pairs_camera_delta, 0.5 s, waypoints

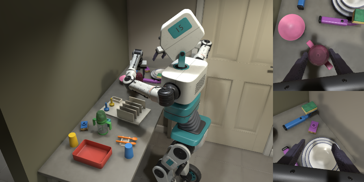R 196 -296 2205, -25 43 87, 88 -27 39, 84. L 19 -120 2018, 3 61 79, 100 0 -4, 66. Base. Camera 1119, -2 -85 -53

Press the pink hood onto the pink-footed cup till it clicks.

R: position x=+0 y=+0 z=+0 | L: position x=-1 y=-16 z=-10 rotation rx=-0.1 ry=+0.0 rz=+0.0 grip=+20 | base forward=+0 left=+0 turn_left=+0.0
